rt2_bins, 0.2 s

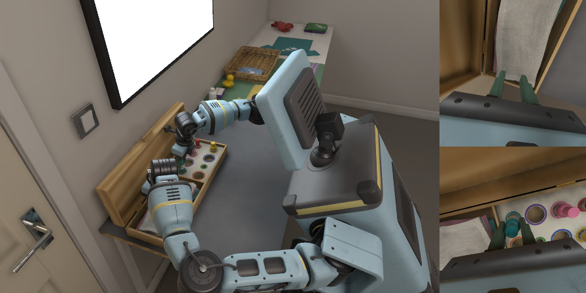R 683 -61 79, 20 1 -98, 1 -100 -1, 29. L 625 208 116, 25 0 -97, -97 -1 -25, 31. Base. Camera 205 697 899, 28 -71 -64, -93 -36 -2

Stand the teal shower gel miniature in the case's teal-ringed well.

0 128 128 125 128 128 128 198 128 128 128 128 128 128 184 128 128 128
